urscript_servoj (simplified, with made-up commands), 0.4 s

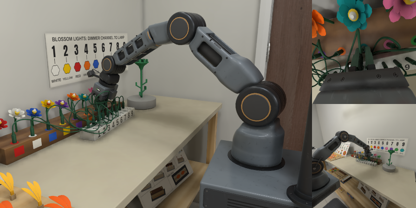R joints 12 44 75 7 37 -13, 679 -124 73, 42 -2 -91, -6 -100 0, 11. Torso joints 391. Base. Camera 51 790 366, 37 -89 -25, -92 -38 0
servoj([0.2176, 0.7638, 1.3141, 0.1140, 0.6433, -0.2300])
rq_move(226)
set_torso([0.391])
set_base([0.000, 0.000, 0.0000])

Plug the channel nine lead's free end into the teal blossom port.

servoj([0.2189, 0.7648, 1.3088, 0.1166, 0.6565, -0.2313])
rq_move(186)
set_base([0.000, 0.000, 0.0001])
